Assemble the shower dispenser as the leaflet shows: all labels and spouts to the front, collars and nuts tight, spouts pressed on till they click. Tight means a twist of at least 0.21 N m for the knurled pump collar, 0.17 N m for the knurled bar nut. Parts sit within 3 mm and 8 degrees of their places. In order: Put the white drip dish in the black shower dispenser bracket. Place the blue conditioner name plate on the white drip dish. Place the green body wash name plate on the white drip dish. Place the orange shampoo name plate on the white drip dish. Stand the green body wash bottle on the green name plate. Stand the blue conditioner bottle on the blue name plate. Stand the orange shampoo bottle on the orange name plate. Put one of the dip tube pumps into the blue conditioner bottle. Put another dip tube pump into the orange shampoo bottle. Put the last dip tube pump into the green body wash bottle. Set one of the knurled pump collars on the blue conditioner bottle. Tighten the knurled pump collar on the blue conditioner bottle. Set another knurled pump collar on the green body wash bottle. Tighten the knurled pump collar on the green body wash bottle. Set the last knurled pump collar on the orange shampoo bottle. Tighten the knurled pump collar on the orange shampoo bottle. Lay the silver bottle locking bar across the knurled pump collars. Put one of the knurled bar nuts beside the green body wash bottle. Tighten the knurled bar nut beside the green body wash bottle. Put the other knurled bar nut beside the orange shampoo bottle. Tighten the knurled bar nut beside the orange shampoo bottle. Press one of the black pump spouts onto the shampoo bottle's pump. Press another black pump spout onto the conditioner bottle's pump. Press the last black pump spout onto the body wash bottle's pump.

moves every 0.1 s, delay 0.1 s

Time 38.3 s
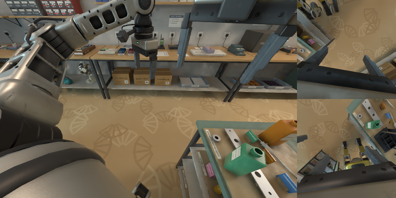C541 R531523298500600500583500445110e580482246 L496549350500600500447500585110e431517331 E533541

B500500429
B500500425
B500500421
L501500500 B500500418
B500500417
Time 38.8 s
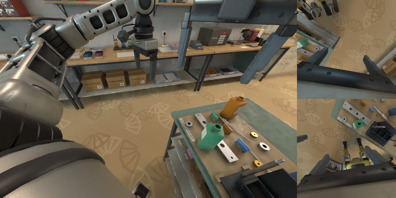C541 R531523298500600500583500445110e580482246 L496549350500600500447500585110e431517331 E533541

B500500416
B500500416
B500500416
B500500418
B500500421
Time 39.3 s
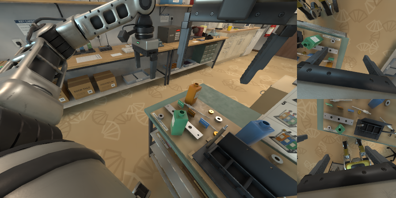C541 R531523298500600500583500445110e579482249 L496549350500600500447500585110e428517329 E533541

B500500425
B500500429
B500500433
L499500500 B500500439
B500500446
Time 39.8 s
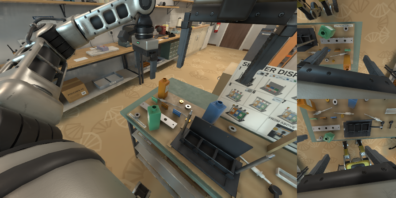C541 R531523298500600500583500445110e580482246 L496549350500600500447500585110e431517331 E533541

B500500453
B500500460
B500500468
L499500500 B500500477
R499500500 B500500485
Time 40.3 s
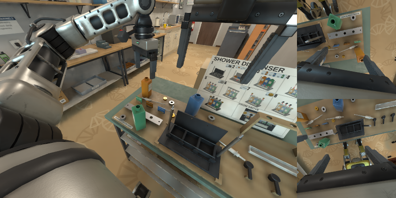C541 R531523298500600500583500445110e580482247 L496549350500600500447500585110e430517331 E533541

L498500500
hold
hold
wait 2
E493502
E471509
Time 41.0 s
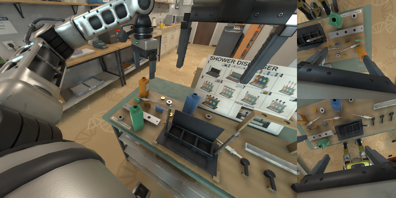C541 R531523298500600500583500445110e580482247 L496549350500600500447500585110e430517331 E533541

E439519
E409529
E393534
E399532
E425524
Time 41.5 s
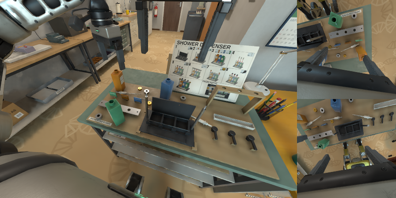C548 R503521306500600500598500479110e568479276 L451546342500600500419500559110e398515300 E512548

hold
hold
hold
hold
hold
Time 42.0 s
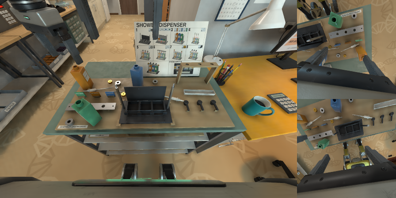C552 R488520306500600500600500499110e557478290 L430545331500600500409500542110e386513279 E500552

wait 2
R507505503500496500460 L503507501500506500460
R515512507500490500460 L507517503500513500460
R526522512500482500460 L514531506500522500460
R535529516500476500476 L518541509500530500460
R542534519500472500500 L521548509500535500460
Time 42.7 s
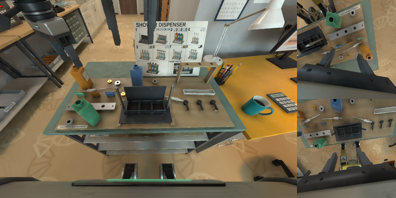C552 R496526310500600500598500518047e568485294 L434554332500600500422500562054e387518282 E500552

R545535520501470500500e542527506 L523550509501537500479
R545536520501469499500e541528502 L523551509501538500500
R544537520501469499500e538529499 L521550508500537500500
R544538521500469499500e536530497 L518547508500532500500e511516512
R544537520500469499500e534529494 L514541506501525500500e510513509
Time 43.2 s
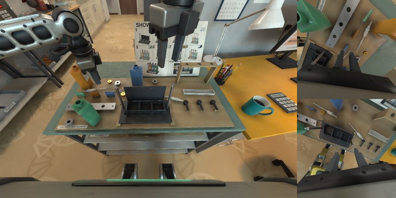C552 R517543319500600501578499563046e585497295 L445578337500600500472500596018e392526288 E500552

R544537520501468499500e532528491 L508528504501516499500
R544538519501469499500e531527488 L503517501500507499500
R544538519500472499500e526525488 L501507501500502500500
R543539519500476500500e523522487
R542540520501482500500e519521488
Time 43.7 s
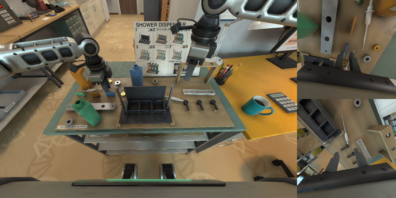C552 R541564330500600501533499594046e602512290 L449592339500600500498500600018e395531291 E500552

R541540520501488499500
R541541519501491499500
R540541518500492500500
R535538515500493500500
R527534513501495500500
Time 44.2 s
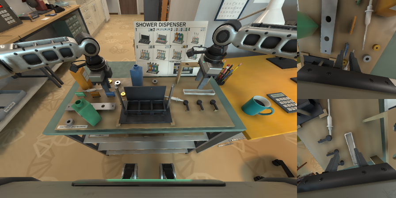C552 R563586340500600501509499600046e610523285 L449592339500600501498499600018e395531291 E500552

R517525508501497499500
R508516504
R502507501
hold
hold
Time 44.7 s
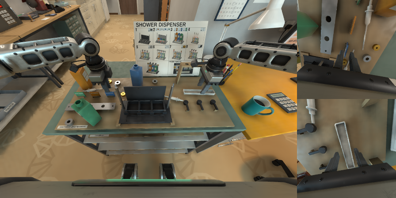C552 R571597343501600502504498600046e611528284 L449592339500600501498499600018e395531291 E500552

hold
R499508501499500501500
R499515502498500501500
R499516501
R499511500e498501502
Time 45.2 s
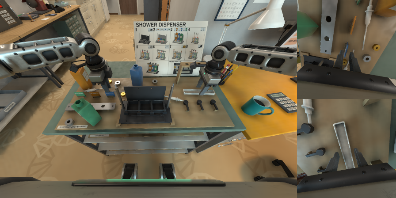C552 R571602344500600500504500600046e610530285 L449592339500600500498500600018e395531291 E500552

R500506500
R500501501500500500471
hold
hold
hold
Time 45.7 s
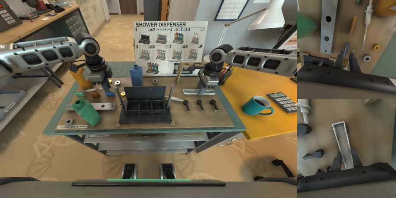C552 R571603344500600500504500600029e609530285 L449592339500600500498500600018e395531291 E500552

hold
R498495499
R495488498
R486476494
R475467490
R465460485500499500500
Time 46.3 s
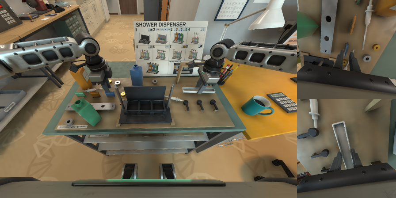C552 R565594341500600500504500600029e609527285 L449592339500600500498500600018e395531291 E500552

R458457482e490481509
R455457481499499500500e485477512
R454457481
R454457480
R454456480
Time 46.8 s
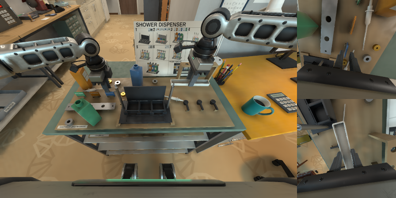C552 R542571332500600500503500600029e602516291 L449592339500600500498500600018e395531291 E500552

R454459479500499500500
R454464476
R455474469499498501500e473480510
R457486464499497501500
R461505465500497500500
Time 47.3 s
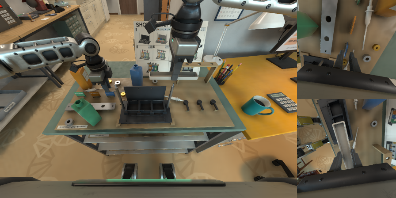C552 R520555319500600500501500600029e590507297 L449592339500600500498500600018e395531291 E500552

R466524470
R472542478
R476554484e480520513
R478559487
R480559488
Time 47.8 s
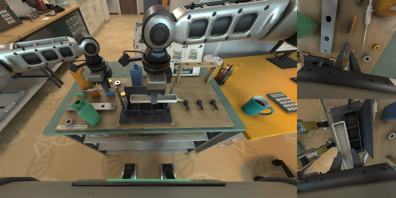C552 R503577306500600500499500600029e574513305 L449592339500600501498499600018e395531291 E500552

R483554491
R488546494
R493532496
R498518498
R500508500
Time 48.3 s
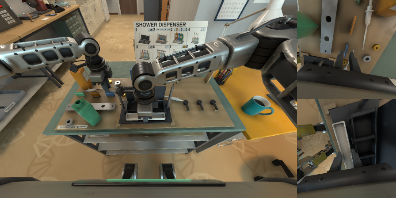C552 R497598302500600500499500600029e567525308 L449592339500600500498500600018e395531291 E500552

hold
hold
hold
R499500501505499501500
R498500502510499503500
R498501501511500503500e498492500
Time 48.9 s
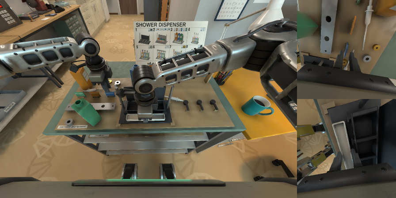C552 R497599303499600505498495600029e567525308 L449592339500600500498500600018e395531291 E500552

R499501501509500502500
R500502500
R500503500
R501503499
R502502498498500500500
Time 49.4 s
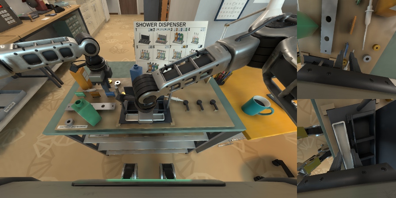C552 R497600303496599515498485599029e566523308 L449592339500600500498500600018e395531291 E500552

R502502498495500499500
R501502499492500498500
R500504500490500498500
R500504500491500498500
R500503500495500499500
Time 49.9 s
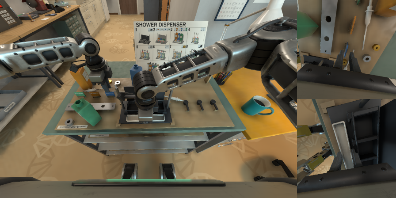C552 R497601303499600503498497600029e566526308 L449592339500600501498499600018e395531291 E500552

hold
hold
R500500500500500500510
R500499500500500500506 L500502500
R500494500 L500508499
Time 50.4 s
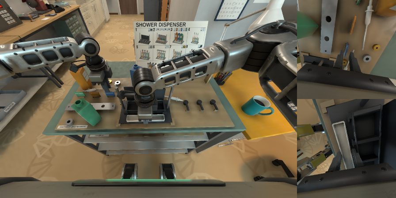C552 R497601303500600500498500600035e566526308 L449592339500600501498499600018e395531291 E500552

R501487501 L500515499500501500500
R504476502 L500516500
R508464504500499500509 L500512500
R513453506 L500507500
R517447507500500500500e521470491 L500502500501500500482
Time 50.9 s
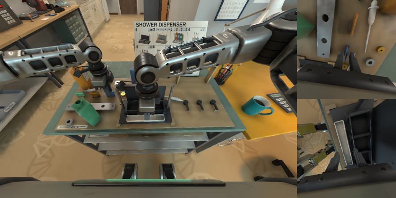C552 R499589304500600500497500600044e569521307 L449598338500600500499500600018e396533291 E500552

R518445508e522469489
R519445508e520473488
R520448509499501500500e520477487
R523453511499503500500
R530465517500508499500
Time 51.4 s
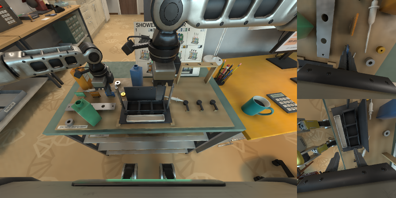C552 R511558309499600500499500600044e583505299 L449599338500600501499499600003e395534290 E500552

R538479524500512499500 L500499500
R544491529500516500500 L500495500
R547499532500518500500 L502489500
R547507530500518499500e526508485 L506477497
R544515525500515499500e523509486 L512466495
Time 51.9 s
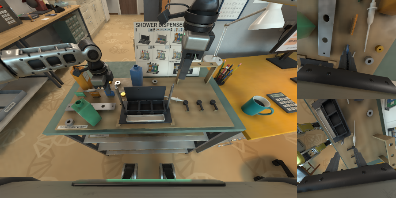C552 R534554323499600500528500596044e598506291 L450594338500600501498499600003e395532291 E500552

R538528517500509499500e521515488 L519457491
R532540510500505500500e520520489 L526452488
R528547506 L531453486499500500500
R524546503 L534458484
R518536501 L539473481
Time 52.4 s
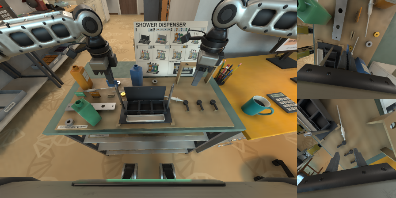C552 R550571329499600499537501593044e607514286 L462572332500600501499499600003e399524294 E500552

R511523501 L544490479e527489516
R505511501 L546509476
L545522473
R500500500 L541531471
L537535471
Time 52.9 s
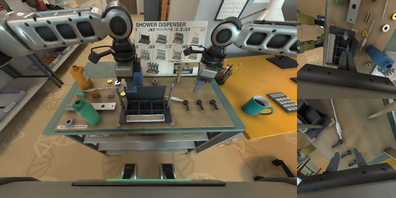C552 R554580329499600500536501593044e610519284 L485573319500600501499499600003e413521302 E500552

L530535476
L522531482
L512523490
L504515496
L501507500
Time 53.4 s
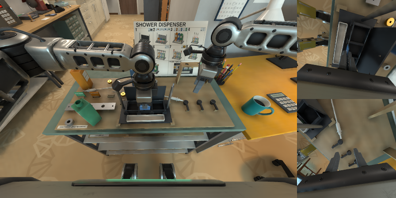C552 R554580329499600500536501593044e610519284 L497589310500600501499499600003e425530307 E500552

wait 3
L499500500
L500501500
L500503500
L500504500499499500500
L500504500
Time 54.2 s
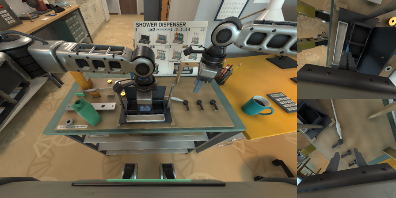C552 R554580329499600500536501593044e610519284 L497590310500600501499499600003e425531307 E500552

L500505500
L500506501
L500506501
L500505500
L500505500
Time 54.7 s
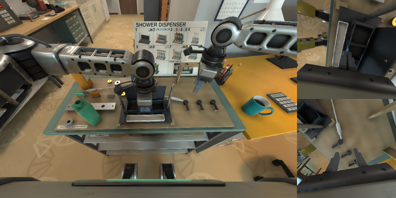C552 R554580329499600500536501593044e610519284 L497593310500600500498500600003e425533307 E500552

L500506500
L500506500
L500505500
L500505500
hold
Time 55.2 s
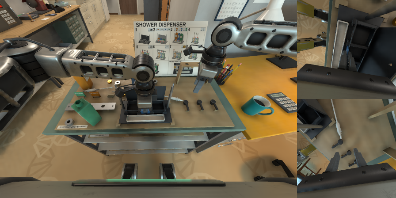C552 R554580329499600500536501593044e610519284 L497596310500600500498500600003e425534306 E500552

hold
hold
L500500500500500500511
L499499500
L498495500e498493500
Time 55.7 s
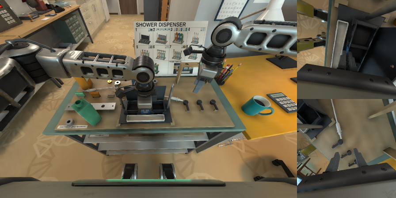C552 R554580329499600500536501593044e610519284 L497597310500600500498500600014e425534306 E500552

L496489501500502500500
L487479503501507500500
L476471505502512500540
L463466507503518500540
L453465509504524501516
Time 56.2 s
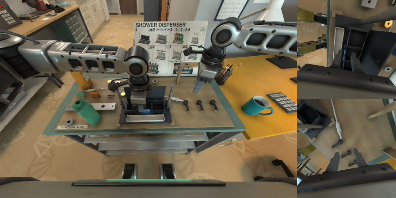C552 R554580329499600500536501593044e610520284 L491589311500600501507498600044e419529305 E500552

L447470512505526502500
L445477513505527502500
L443488516504528502500
L441498519504528503500e459500462
L440504520505528504500e463502460
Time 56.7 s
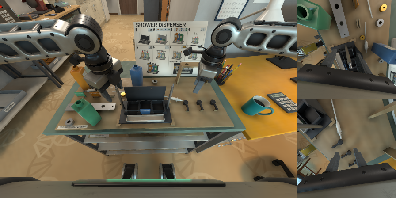C552 R554580329499600500536501593044e610520284 L461575319501599510556491582060e390523286 E500552

L439505520505528505500e468503460
L439507520505529505500
L440510520505529505500
L442517518506530506500
L445523516506531507500
